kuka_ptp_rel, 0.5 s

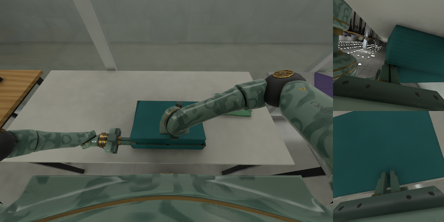R joints 74 15 -113 111 76 -92 136, 338 -31 141, 25 -1 -97, -2 -100 0, 11. L joints 48 46 -113 72 -148 -70 43, 308 157 90, 0 -99 -15, 100 0 0, 2. Torso joints 467. Base. Head 0 57. Camera 99 0 691, 54 0 -84, 0 -100 0

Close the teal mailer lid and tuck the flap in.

R: PTP_REL {A1 0.15, A2 0.07, A3 0.09, A4 0.17, A5 0.19, A6 -0.12, A7 0.03}
L: PTP_REL {A1 0.06, A2 0.14, A3 -0.20, A4 0.30, A5 -0.08, A6 0.04, A7 0.27}
L: GRIP(9.1)
